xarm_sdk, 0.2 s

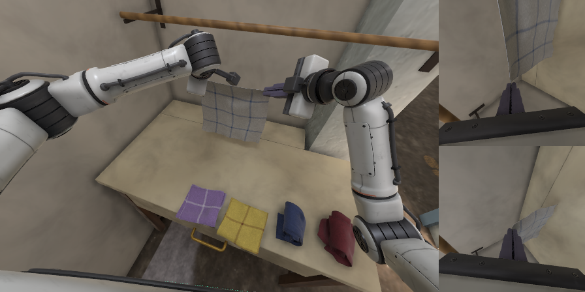R 624 -98 1084, 76 39 -52, -61 16 -77, 2. L 687 134 1083, 78 23 -58, -62 16 -77, 2. Base. Head 6 49. Camera 148 8 1357, 66 7 -75, 10 -100 0
right.set_servo_cartesian([623.6, -98.3, 1083.6, -124.1, 21.0, -76.4])
right.set_gripper_position(12)
left.set_servo_cartesian([686.8, 133.6, 1083.3, -127.0, 15.4, -84.9])
left.set_gripper_position(12)
base.move(0.0, 0.0, 0.0)
head.move(5.7, 48.7)

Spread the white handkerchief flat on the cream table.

right.set_servo_cartesian([640.5, -115.8, 1076.3, -124.4, 21.0, -76.6])
right.set_gripper_position(0)
left.set_servo_cartesian([702.5, 116.9, 1076.5, -126.9, 15.4, -85.3])
left.set_gripper_position(0)
